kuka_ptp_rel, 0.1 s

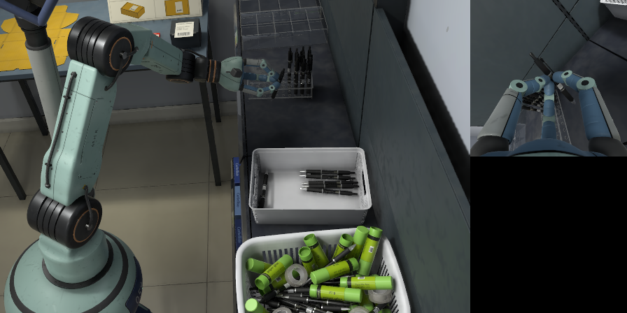R joints -62 25 109 -107 63 -51, 455 423 162, 97 4 -25, -24 -13 -96, 3, tips 0 -6 146, 14 8 147, -5 4 146. Torso joints 293. Base. Camera 434 -744 1012, -7 72 -69, 100 1 -8

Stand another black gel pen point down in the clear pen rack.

PTP_REL {A1 0.71, A2 2.28, A3 -0.48, A4 -9.57, A5 0.08, A6 1.16}
GRIP(0.0)
